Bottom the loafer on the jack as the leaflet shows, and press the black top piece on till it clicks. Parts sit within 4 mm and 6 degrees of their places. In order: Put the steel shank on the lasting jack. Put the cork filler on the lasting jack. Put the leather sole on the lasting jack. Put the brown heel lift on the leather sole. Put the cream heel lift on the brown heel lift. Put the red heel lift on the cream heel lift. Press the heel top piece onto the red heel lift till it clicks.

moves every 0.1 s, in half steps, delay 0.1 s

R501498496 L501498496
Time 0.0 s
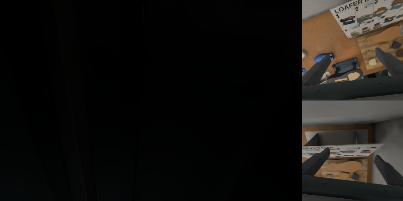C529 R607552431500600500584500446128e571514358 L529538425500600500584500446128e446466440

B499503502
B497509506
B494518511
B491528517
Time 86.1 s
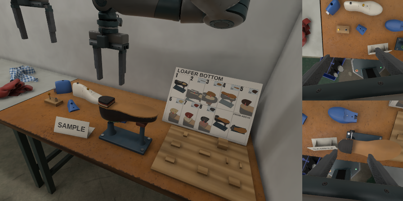C529 R462562394500600501593500463086e541491364 L377538436500600500599500484128e294466416

hold
hold
hold
hold
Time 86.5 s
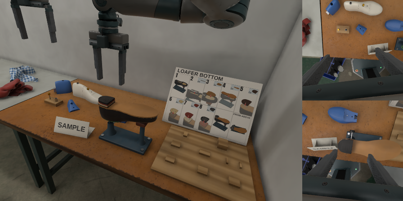C529 R462562394500600501593500463086e541491364 L377538436500600500599500484128e294466416

done
